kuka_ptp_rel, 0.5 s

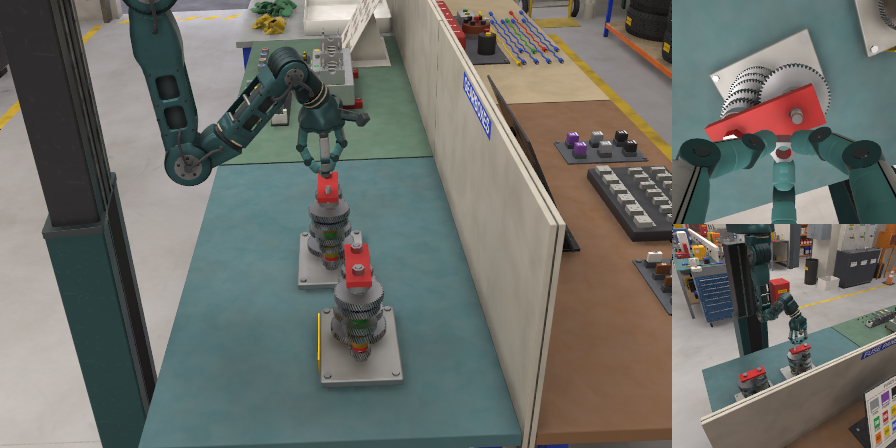R joints 1 -3 138 19 -99 161, 370 33 255, 0 1 -100, -88 -47 -1, 13, tips 0 -15 152, 13 7 152, -13 8 152. Torso joints 829. Base. Camera 201 -1336 914, 12 86 -50, 99 -16 -4

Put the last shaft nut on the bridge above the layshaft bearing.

PTP_REL {A1 3.22, A2 -0.23, A3 -1.04, A4 0.38, A5 1.05, A6 -0.76}
GRIP(0.0)
